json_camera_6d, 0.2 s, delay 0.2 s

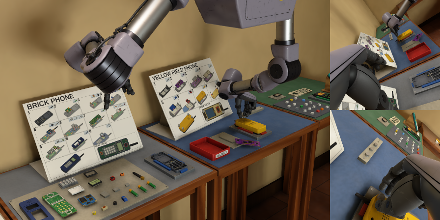R 360 20 1874, 2 93 36, 78 -24 58, 19, tips 15 30 124, 22 64 125, 5 63 125, -11 40 66, -27 38 59. L -162 -40 1423, 16 88 45, -64 45 -63, 96, tips 15 12 123, 26 -105 124, 5 -106 125, -16 -106 122, -40 -102 103. Base. Camera 767, -3 -93 -36
{"right": {"position": [0.360, 0.020, 1.874], "rotation": [-0.631, -0.270, 0.727, 0.775, -0.241, 0.584], "gripper": 0.019, "thumb": [0.015, 0.030, 0.124], "index": [0.022, 0.064, 0.125], "middle": [0.005, 0.063, 0.125], "ring": [-0.011, 0.040, 0.066], "little": [-0.027, 0.038, 0.059]}, "left": {"position": [-0.162, -0.040, 1.423], "rotation": [0.753, 0.187, -0.631, -0.637, 0.446, -0.629], "gripper": 0.096, "thumb": [0.015, 0.012, 0.123], "index": [0.026, -0.105, 0.124], "middle": [0.005, -0.106, 0.125], "ring": [-0.016, -0.106, 0.122], "little": [-0.040, -0.102, 0.103]}, "base": [0.000, 0.000, 0.000]}

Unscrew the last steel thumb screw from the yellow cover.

{"right": {"position": [0.361, 0.019, 1.875], "rotation": [0.252, -0.360, 0.898, 0.967, 0.067, -0.244], "gripper": 0.019, "thumb": [0.015, 0.030, 0.124], "index": [0.022, 0.064, 0.125], "middle": [0.005, 0.063, 0.125], "ring": [-0.012, 0.041, 0.066], "little": [-0.027, 0.038, 0.059]}, "left": {"position": [-0.162, -0.040, 1.423], "rotation": [0.753, 0.187, -0.631, -0.637, 0.446, -0.628], "gripper": 0.096, "thumb": [0.015, 0.012, 0.123], "index": [0.026, -0.105, 0.124], "middle": [0.005, -0.106, 0.125], "ring": [-0.016, -0.106, 0.122], "little": [-0.040, -0.102, 0.103]}, "base": [0.000, 0.000, 0.000]}
